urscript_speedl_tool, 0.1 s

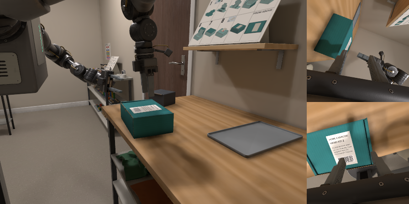R -20 136 666, 7 100 3, 35 0 -94, 60. L -164 155 902, 82 13 -56, 17 -98 2, 50. Base. Camera 297, 0 26 97, 100 0 0

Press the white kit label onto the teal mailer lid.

speedl(in_tool([0.119, 0.159, -0.059, 0.00, 0.00, 0.00]), a=5) # right
rq_move(116) # right
speedl(in_tool([0.000, 0.000, 0.000, 0.00, 0.00, 0.00]), a=5) # left
rq_move(138) # left
set_base([0.000, 0.000, 0.00])
